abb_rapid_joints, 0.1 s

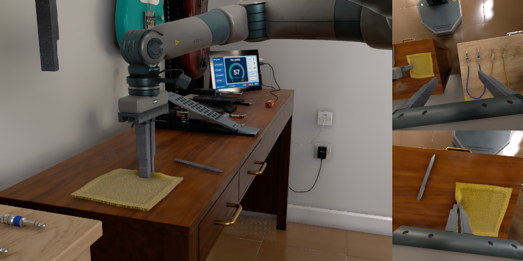R joints 91 37 -100 102 -91 80 -111, 604 -184 765, 0 0 -100, 6 100 0, 5. L joints 109 28 -90 87 107 -99 61, 634 137 1014, 0 0 -100, 0 100 0, 128. Torso joints 565. Camera 229 593 1068, 31 -92 -24, -95 -32 0
T_ROB_R: MoveAbsJ [91.3,37.0,-100.4,102.3,-91.2,80.2,-111.0], vmax, fine, tool0;
T_ROB_R: g_MoveTo 4.7;
T_ROB_L: MoveAbsJ [109.3,27.8,-90.3,87.5,106.7,-99.3,61.0], vmax, fine, tool0;
T_ROB_L: g_MoveTo 128.0;
Set_torso [565.2];

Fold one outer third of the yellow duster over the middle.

T_ROB_R: MoveAbsJ [91.4,36.6,-100.8,102.3,-91.2,79.8,-110.6], vmax, fine, tool0;
T_ROB_R: g_MoveTo 5.9;
T_ROB_L: MoveAbsJ [109.4,27.8,-90.2,87.4,106.8,-99.4,61.1], vmax, fine, tool0;
